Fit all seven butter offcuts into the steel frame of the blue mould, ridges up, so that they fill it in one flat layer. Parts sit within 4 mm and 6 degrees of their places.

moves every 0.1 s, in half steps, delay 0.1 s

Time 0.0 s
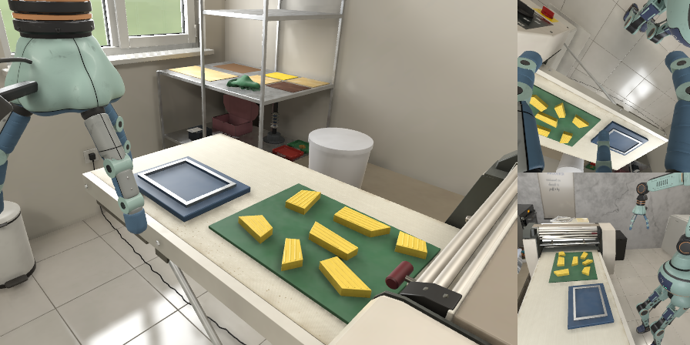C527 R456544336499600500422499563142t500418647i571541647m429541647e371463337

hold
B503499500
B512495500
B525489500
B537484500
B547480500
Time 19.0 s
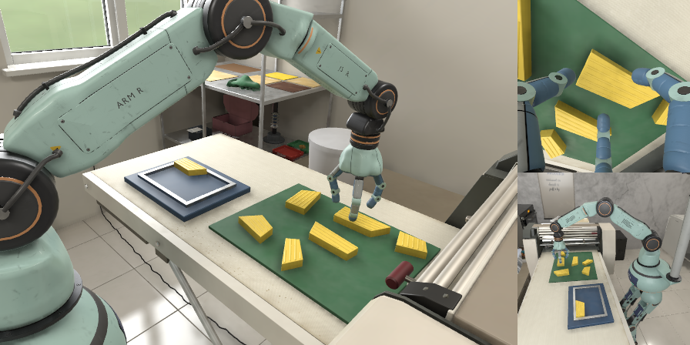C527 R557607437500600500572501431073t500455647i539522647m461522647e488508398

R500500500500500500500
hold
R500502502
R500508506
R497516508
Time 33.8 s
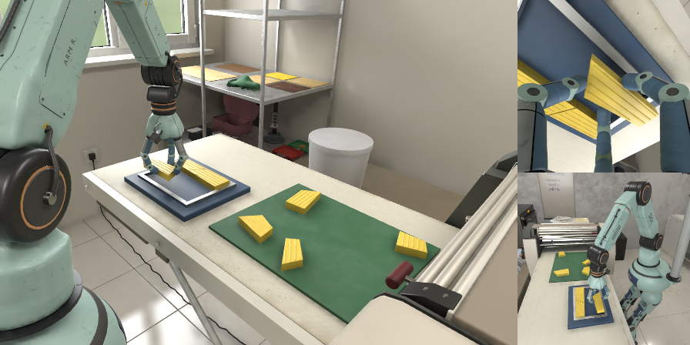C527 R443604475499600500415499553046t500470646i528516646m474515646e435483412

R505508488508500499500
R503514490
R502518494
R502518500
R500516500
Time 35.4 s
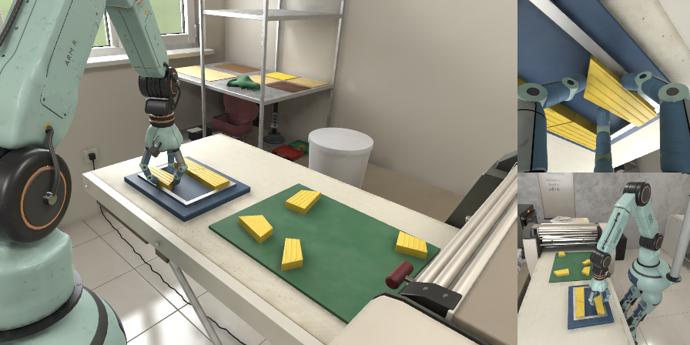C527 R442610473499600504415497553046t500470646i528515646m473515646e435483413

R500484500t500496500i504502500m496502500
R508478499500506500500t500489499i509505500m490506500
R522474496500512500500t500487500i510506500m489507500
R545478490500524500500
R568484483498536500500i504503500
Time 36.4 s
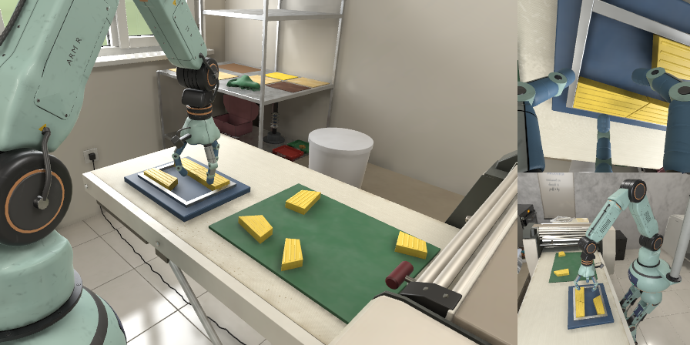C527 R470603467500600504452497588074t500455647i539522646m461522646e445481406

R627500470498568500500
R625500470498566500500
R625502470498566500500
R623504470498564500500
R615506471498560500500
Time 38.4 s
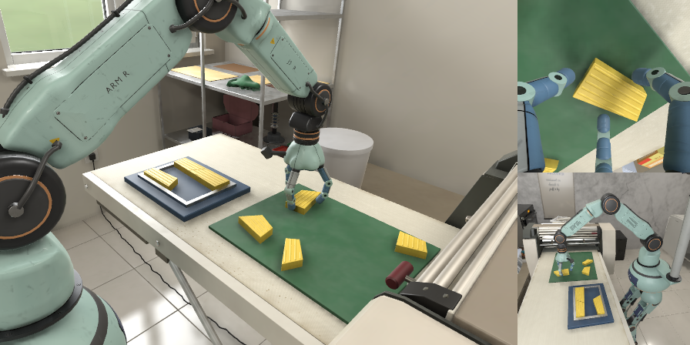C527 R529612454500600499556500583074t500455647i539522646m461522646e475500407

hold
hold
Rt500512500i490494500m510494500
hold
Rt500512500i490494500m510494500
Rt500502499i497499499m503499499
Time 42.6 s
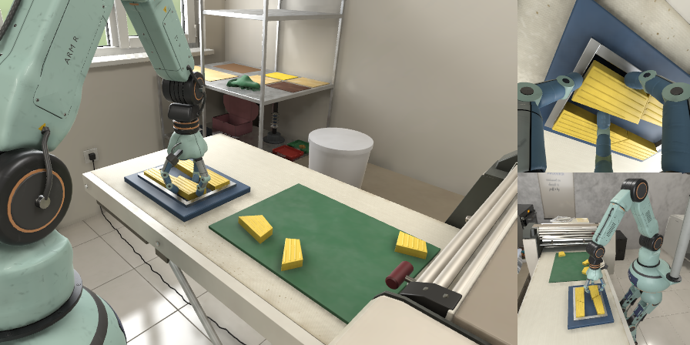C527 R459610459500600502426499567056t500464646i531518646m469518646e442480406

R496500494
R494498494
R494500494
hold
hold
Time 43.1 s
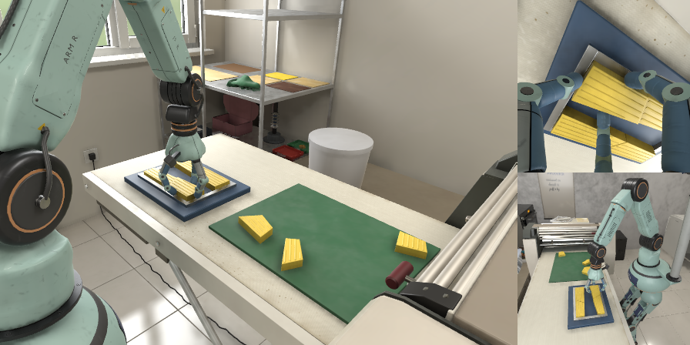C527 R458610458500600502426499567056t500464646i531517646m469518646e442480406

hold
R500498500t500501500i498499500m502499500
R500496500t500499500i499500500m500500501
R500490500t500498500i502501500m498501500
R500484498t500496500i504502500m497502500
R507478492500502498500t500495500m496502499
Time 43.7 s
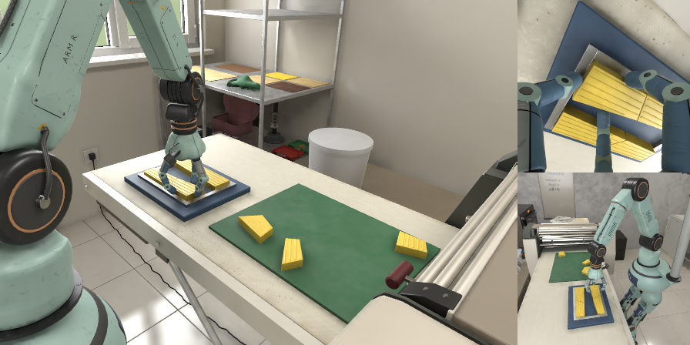C527 R459609458500600502426499567058t500463646i532518646m467518647e442479405

R515474483500506500500i504503500
R530478470500512500500t500497500m498502500
R548484456500516500500
R565492439500522500500
R578496426500526500500m499500500
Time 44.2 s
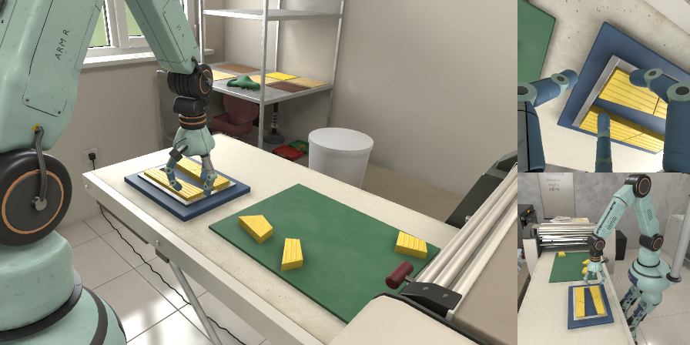C527 R467604450500600502433499574068t500458646i536521646m464521646e442476398

R585500418498530500500
R589500415498532500500m499500500
R589500413498532500500
R589500415498530500500
R589500415498530500500
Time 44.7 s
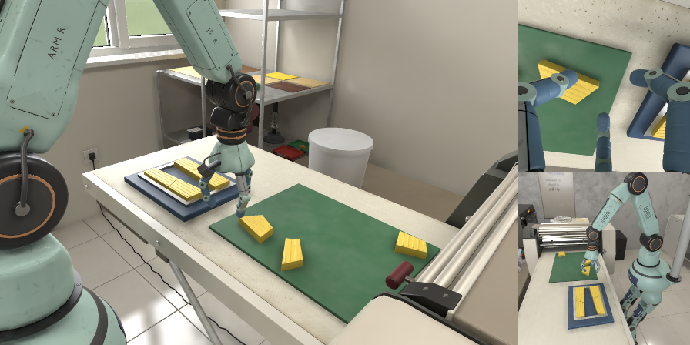C527 R490603428500600502456498590069t500458646i536521646m463521646e450474389

R589500415498530500500
R587502417496532500500
R583506420496530500500
R569510433498524498500
R556512446498520498500
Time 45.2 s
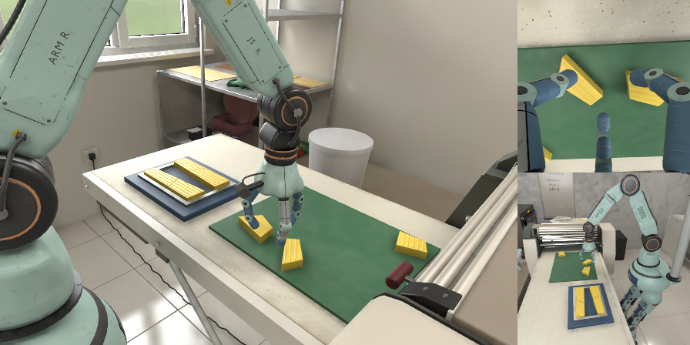C527 R512604406499600501482499598069t500458646i536521646m463521646e460476382

R539512465498514500500
R524508480498508500500
R511504491
hold
hold
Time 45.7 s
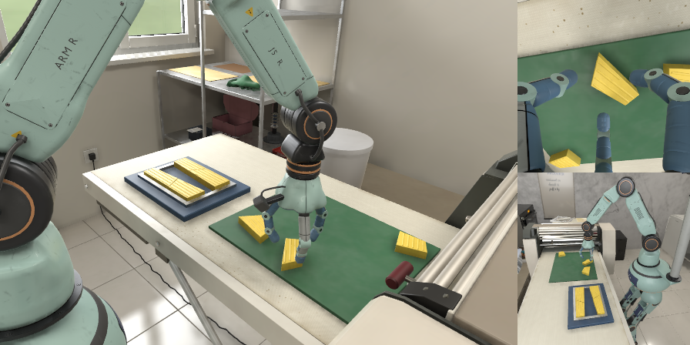C527 R520606399500600500491500600069t500458646i536521646m463521646e466478380

hold
R498508504t500502500i497498500m503499500
R497518508t500510498i487493497m513493497
R500526506t500503500i496497500m505498500
R500530502t500512498i485492496m515491496
R500524500t500497502i505503502m496502502
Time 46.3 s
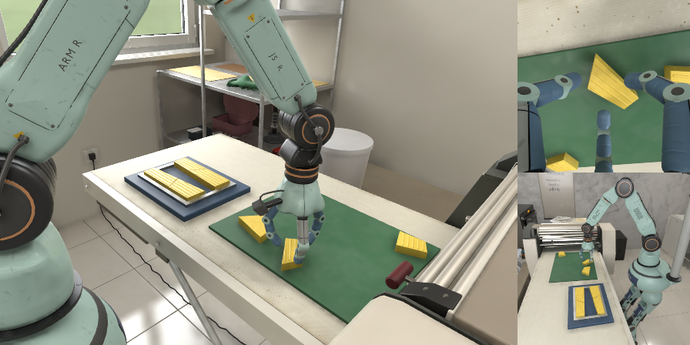C527 R520610400500600500491500600053t500464645i529517645m471517645e468480382

R500516500t500497501
hold
hold
Rm498501500
hold
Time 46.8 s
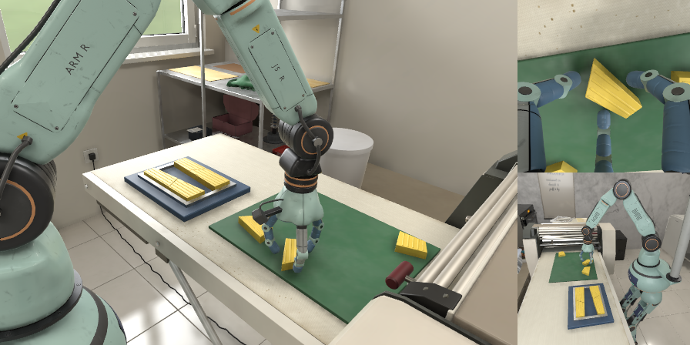C527 R520613400500600500491500600061t500461646i533520647m467519647e470482383

Rt500506500i495497500m506497500
Rt500512500i489494500m511494500
Ri489494500
Rt500512500i489494500m510494500
Rt500503499i496497498m504497498
Rt500503498i495496497m506497497
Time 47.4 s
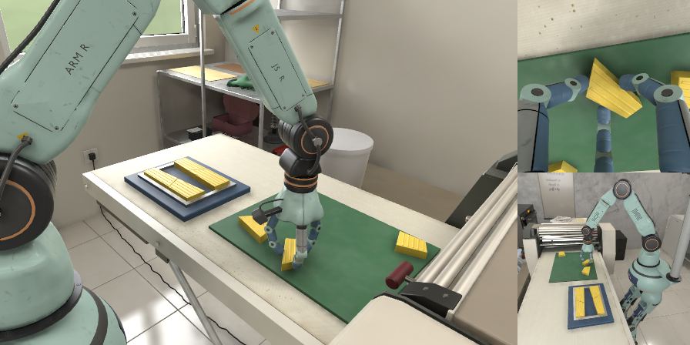C527 R520613400500600500491500600040t500473647i524515648m476514648e470482383

Ri495496497
Ri495497498
Rm504499499
hold
hold
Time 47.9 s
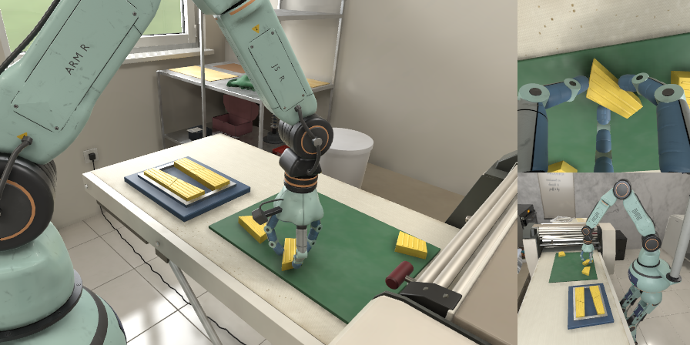C527 R520613400500600500491500600039t500472646i525514646m477513646e470482383

R500490500
R498478502
R493464508502506500500
R487458517502514500500
R473462532500528500500
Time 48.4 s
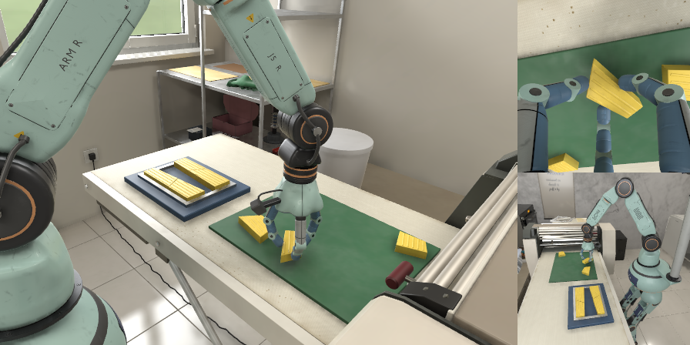C527 R519608401500600501494499600039t500473646i524514646m477513646e467479382

R460472547500542500500
R447486566500558500500
R438496577502570502500
R431500585502578502500
R427500590502582502500
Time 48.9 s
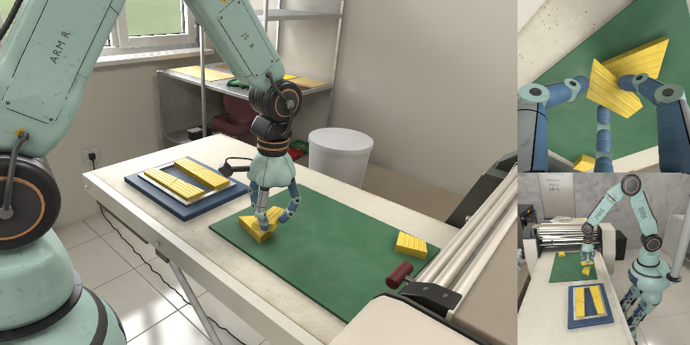C527 R506603417500600500543500590039t500473646i524514646m477513646e458476385

R424500592502584500500
R425500590502582500500
R427500588504582502500
R427500590504582502500
R424500592504584502500
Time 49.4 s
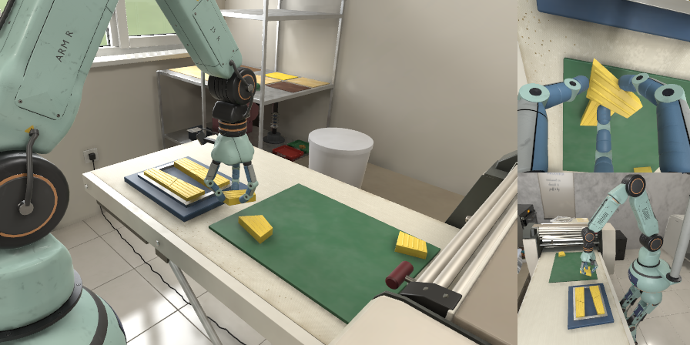C527 R486603441501600500593499536039t500473646i524514646m477513646e450476393

R425500590504582502500
R427502588504580502500
R431504583504576502500
R442506570502566502500
R453506556502554502500
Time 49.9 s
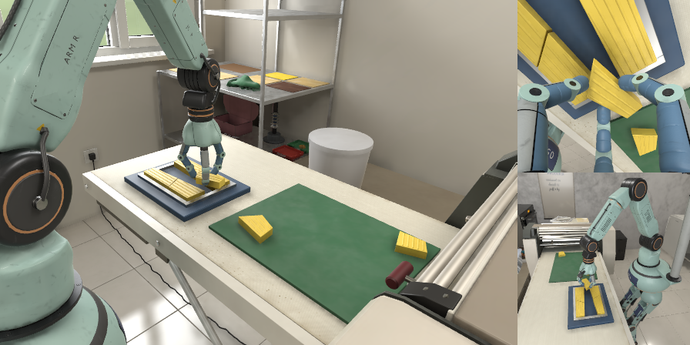C527 R466603464501600501594500465039t500473646i524514646m477513646e444480404

R469506538502536502500
R482506523502520502500
R493502509502510502500
R498500502
hold
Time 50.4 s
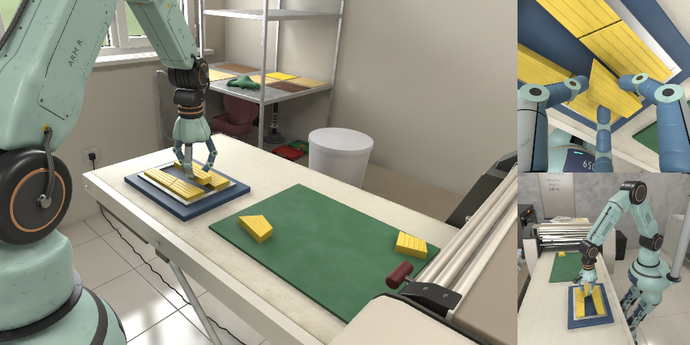C527 R460605472500600502582501443039t500473646i524514646m477513646e442483410

R500500500
hold
R500504498498498500500
R500508496496498498500
R500514498
R500516500
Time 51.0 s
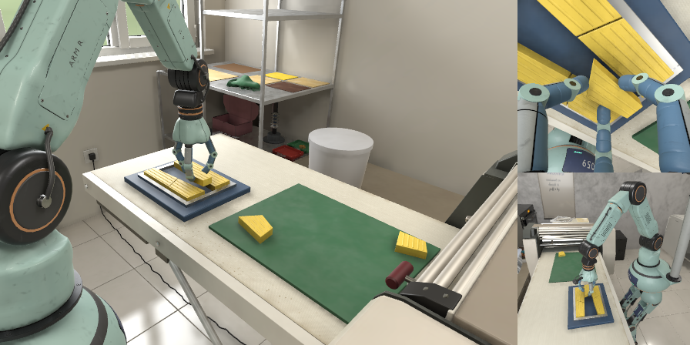C527 R460606471501600500583500444039t500473646i524514646m477513646e442483410

R500512498
R502506498
R504504498
R504502496
R504500494
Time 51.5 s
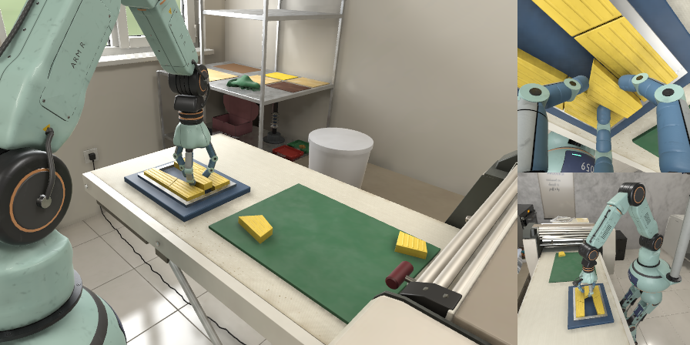C527 R461608471501600500583499444039t500473646i524514646m477513646e443484412

R504500494i494497498
hold
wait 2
Rt500501500i497498499m502499500
Rt500499500i500499500m501500500
Rt500498500i502501500m498501500
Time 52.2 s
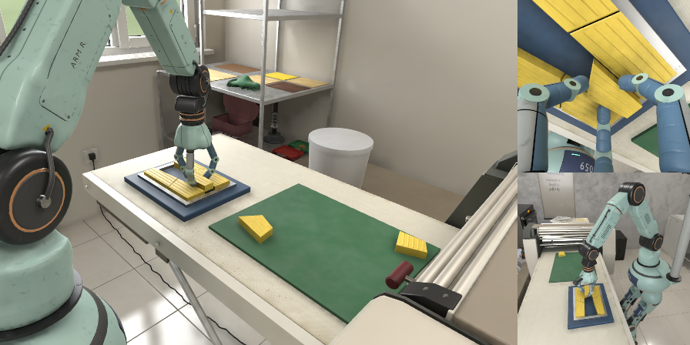C527 R462608470501600500583500444039t500473646i524514646m477513646e443484411

Rt500496500i504502500m496502500
Rt500489500i509506500m489507500
Rt500487501i512507500m486508500
Ri509506500m488507500
Rm491505500
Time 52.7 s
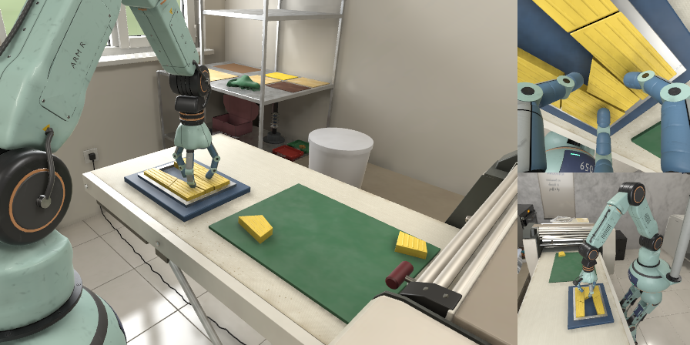C527 R462608470501600500583499444058t500462646i532518647m469518647e443484411

hold
Rm499501500
R500496500
R500490500
R504482496500502500500m502499500
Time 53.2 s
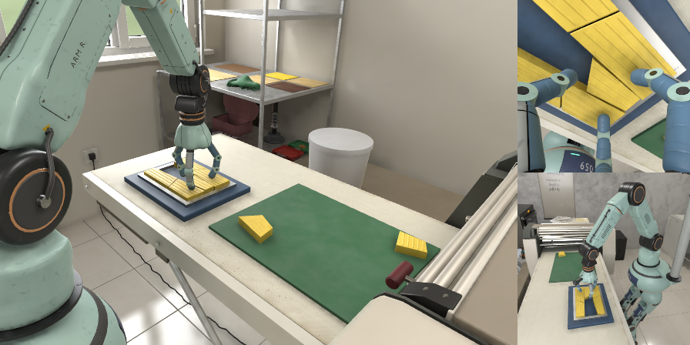C527 R462608470501600500583499444071t500458647i537522647m461523646e443484411

R511474489500504500500
R522474476500510502500
R537478461498518502500
R555486444498526500500
R570494429500532500500
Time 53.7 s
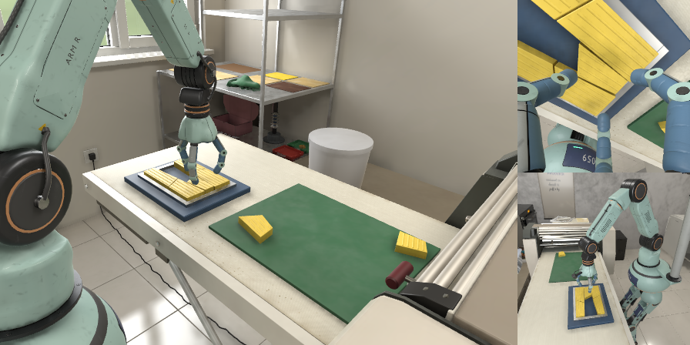C527 R466602465500600500578500438070t500458647i537522647m462522646e444480406

R577498418500536500500
R583498412498538500500
R583504412498538500500
R581508414498538500500
R572514423498534500500
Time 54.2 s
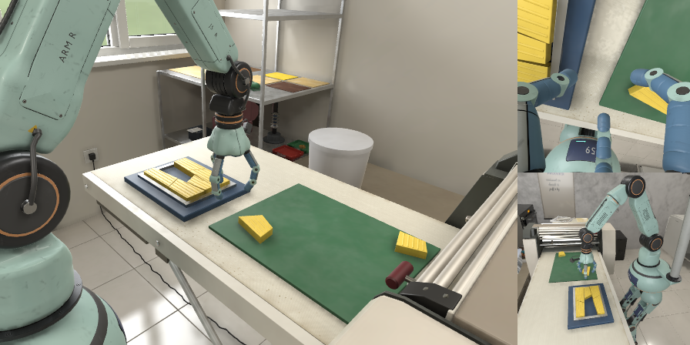C527 R487602443499600500553500415070t500458647i537522647m463522646e450477395

R561520435498528500500
R544520453498520500500
R528516470498514498500
R515510485
R504504494
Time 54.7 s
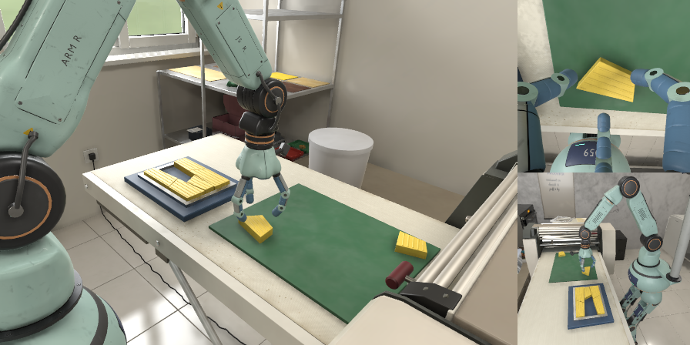C527 R501606428499600499532500405070t500458647i537522647m463522646e458478391

hold
R500500500500502500500
hold
hold
R500508502500498500500
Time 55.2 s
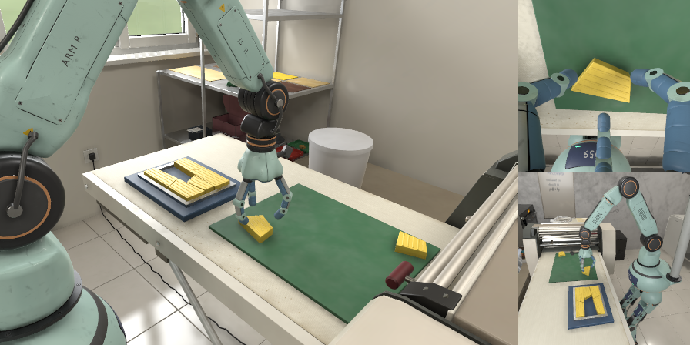C527 R502606427499600499531499405070t500458647i537522647m463522646e458478391

R500516504
R500524504
R500528502
R500524500
R500516500
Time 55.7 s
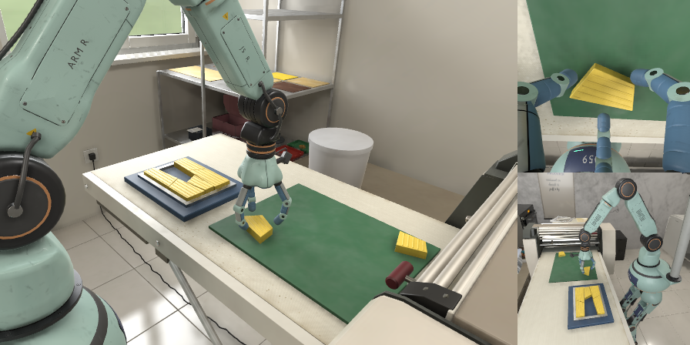C527 R502611428499600499531499405070t500458647i537522647m463522646e461481394

R500508500
hold
hold
Rt500506500i495497500m505497500
Rt500512500i490494500m510494500
Rt500512500i490494500m510494500
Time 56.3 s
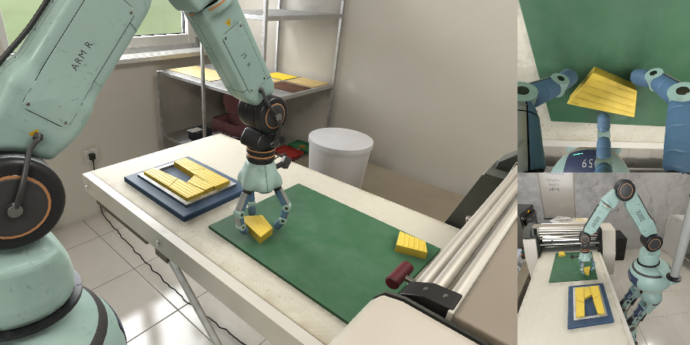C527 R502613428499600499531499405069t500458647i537521647m463521646e462482395

Rt500506500i490494500m510494500
Ri499499500m501499500
Rt500505498i495498498m505497498
Rt500506498i495498498m506497498
Rt500507498i493497498m507496498
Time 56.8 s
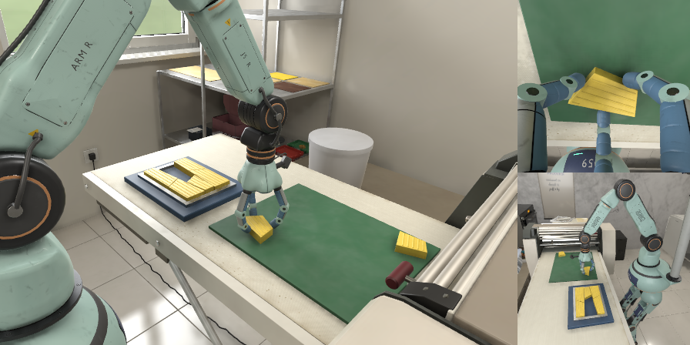C527 R502613428499600499531499405051t500468647i529517647m470517647e462482395

hold
Rm507495498
hold
R500498500
R500490500
R498478502
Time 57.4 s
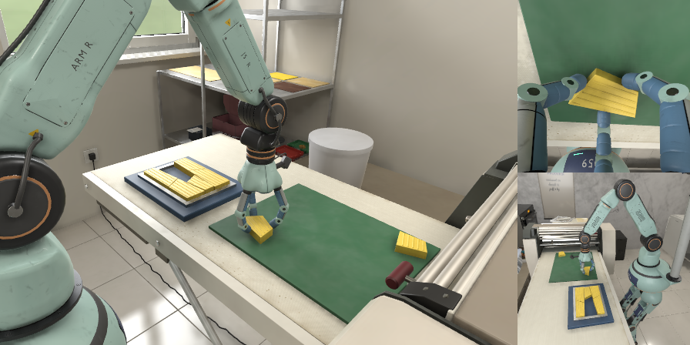C527 R502613428499600499531499405050t500469647i528516647m470517647e462482395

R491466507
R483458517500496500500
R467462536500494500500
R452470554500492500500
R434486571500488500500
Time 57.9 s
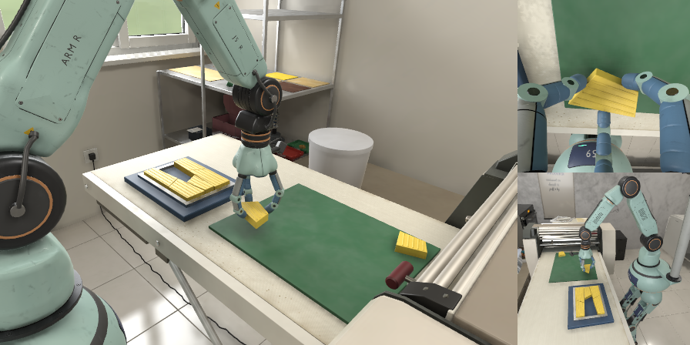C527 R498605432500600499533499406049t500469647i528516647m470517647e456478392

R419494586500484500500
R410500595500484500500
R408500599500484502500i494499498
R406502601500484502500
R408500599502484502500
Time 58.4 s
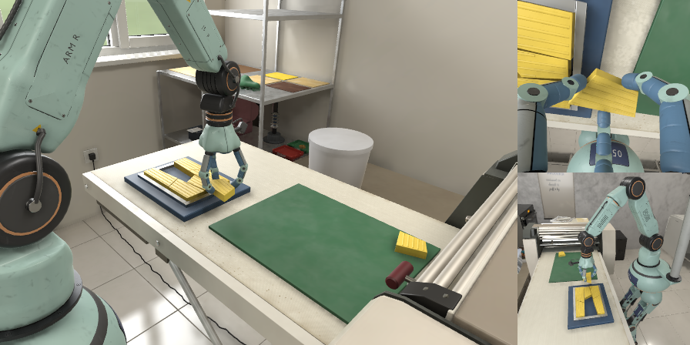C527 R477603455500600498546498411049t500469647i528516647m470517647e447479401

R410502595502484502500
R415504592502484500500
R428506579500486500500
R441508562500490502500
R461506541502494502500
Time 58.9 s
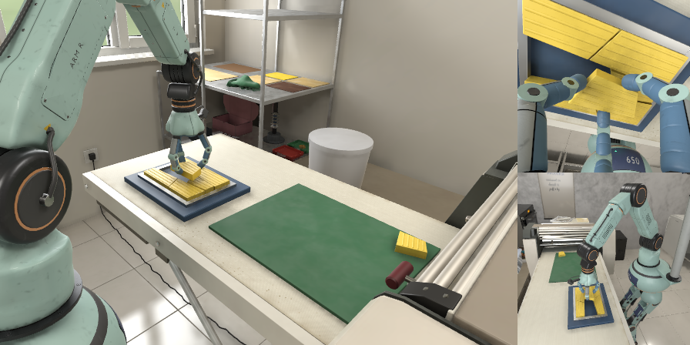C527 R454603479501600498558498419049t500469647i527517646m470517647e439486415

R478504524502496500500
R489502511
hold
R500500500502500502500
hold
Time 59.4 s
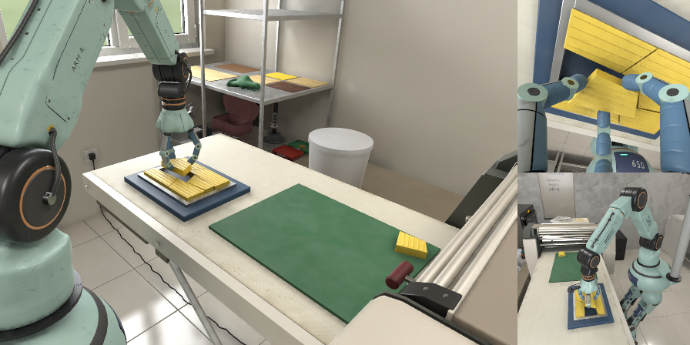C527 R447605486501600498561498421049t500469647i527517646m470517647e437489419

hold
R504504496498498500500
R504508494498496502500
R504512496498496502500
R502514498
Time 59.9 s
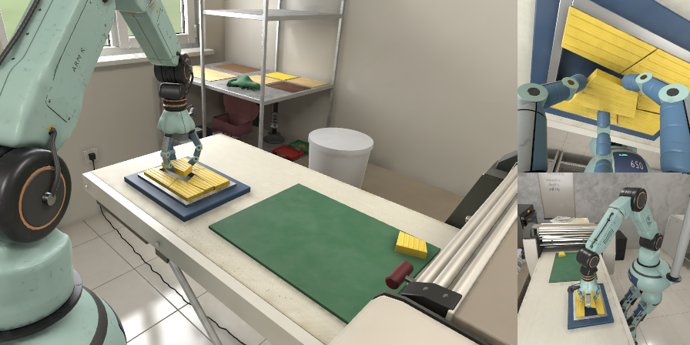C527 R448605485499600498562499422049t500469647i527517646m470517647e437489419

R500512500
R500508500
R504504496
R509502491
R513500489
